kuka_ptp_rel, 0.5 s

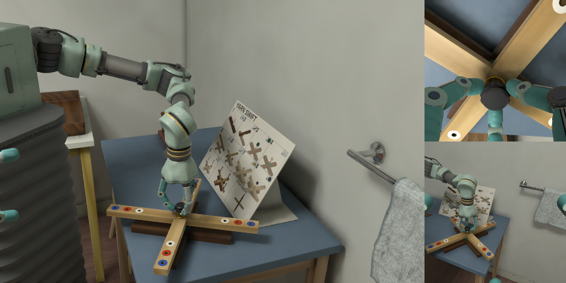R joints 14 29 27 134 -105 95 -118, 390 -200 1168, 43 90 -7, 82 -42 -39, 142, tips 0 -82 147, 71 41 147, -71 41 147. L joints 67 45 -82 107 -142 105 112, 462 225 871, 2 1 -100, 12 99 1, 28, tips 0 22 146, 19 -11 146, -19 -11 146. Torso joints 418. Base. Camera 929 -554 1477, -40 82 -42, 89 45 2

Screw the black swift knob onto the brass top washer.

L: PTP_REL {A1 4.27, A2 0.61, A3 -7.25, A4 0.16, A5 4.44, A6 -7.36, A7 -33.99}
L: GRIP(12.5)
L: SET_thumb({thumb_x 0.0, thumb_y -2.8, thumb_z -1.1})
L: SET_index({index_x -2.7, index_y 1.2, index_z -1.7})
L: SET_middle({middle_x 2.7, middle_y 1.3, middle_z -1.5})
